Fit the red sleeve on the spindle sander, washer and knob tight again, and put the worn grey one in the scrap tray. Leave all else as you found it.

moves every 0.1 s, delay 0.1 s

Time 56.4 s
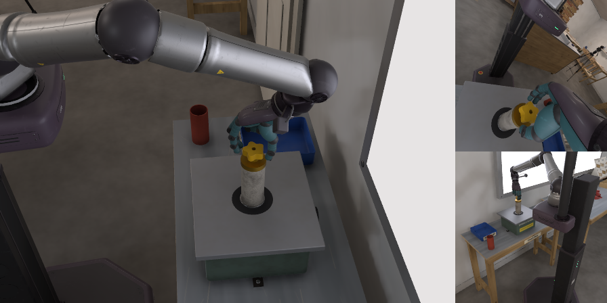C544 R511696459500600500410500544054t515512624i524581626m507581625r490541564l478540556e461606432

Rr500500502l500500502
hold
Rl501500501
hold
Rl500500501
Rl500499501
R499499500500503500500
R499499500500510500500
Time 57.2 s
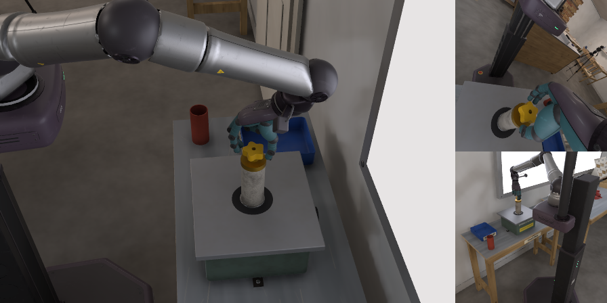C544 R511696460500600500410500544054t515512624i524581626m506581625r490541566l478539559e461606433

R499499500499524500500
R498499500499542500500
R498499500500557500500
R498499499500566499500
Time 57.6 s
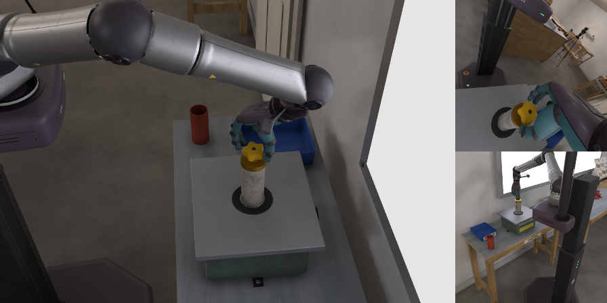C544 R511696460500600499428500569054t515512624i524581626m506581625r490541566l478539560e458604429

R499498499500569499500
R499498500501570499500
R499498500501570499500
R499499500501570499500
